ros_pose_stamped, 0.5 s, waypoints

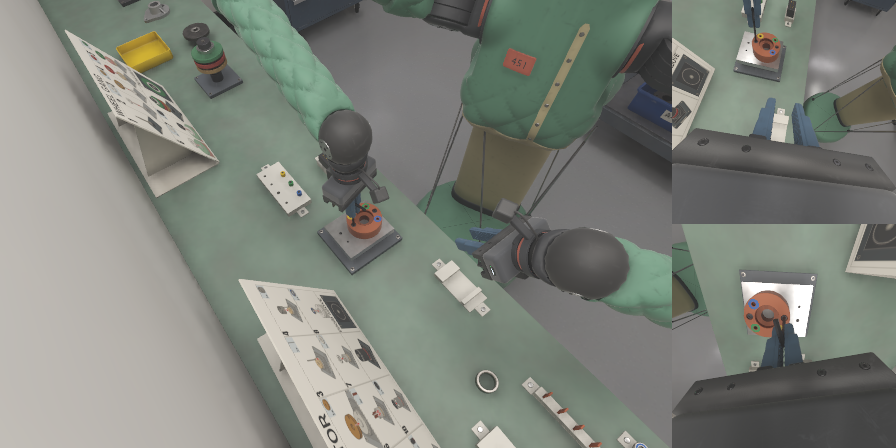R 621 -217 133, 1 3 -100, 99 -14 0, 4. L 622 20 208, -28 -65 -71, -91 40 0, 25. Base. Camera 1000 23 809, -42 -32 -85, -51 86 -7
right_pose: {position: {x: 0.6208, y: -0.2171, z: 0.1330}, orientation: {x: -0.754, y: -0.657, z: -0.013, w: 0.008}}
right_gripper: {position: 0.0044}
left_pose: {position: {x: 0.6221, y: 0.0203, z: 0.2083}, orientation: {x: 0.504, y: -0.774, z: 0.210, w: 0.320}}
left_gripper: {position: 0.0245}
base: {forward: 0.0000, left: 0.0000, turn_left: 0.000}

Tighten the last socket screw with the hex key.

right_pose: {position: {x: 0.6204, y: -0.2163, z: 0.1450}, orientation: {x: -0.650, y: -0.759, z: -0.010, w: 0.011}}
right_gripper: {position: 0.0000}
left_pose: {position: {x: 0.6220, y: 0.0203, z: 0.2083}, orientation: {x: 0.504, y: -0.774, z: 0.211, w: 0.320}}
